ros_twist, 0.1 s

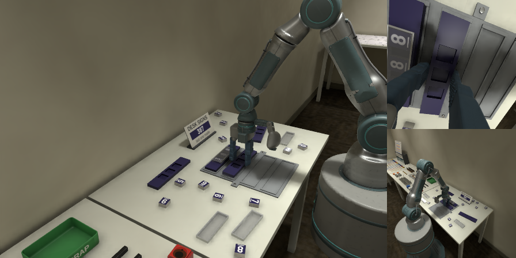R 434 82 25, -7 1 -100, -99 -7 7, 47. Base. Camera -32 1035 678, 54 -72 -44, -80 -60 -1

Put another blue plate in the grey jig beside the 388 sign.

twist: {linear: {x: -0.007, y: -0.011, z: -0.007}, angular: {x: -0.04, y: 0.09, z: 0.00}}
gripper: {position: 0.039}
cmd_vel: {linear: {x: 0.000, y: 0.000}, angular: {z: 0.00}}
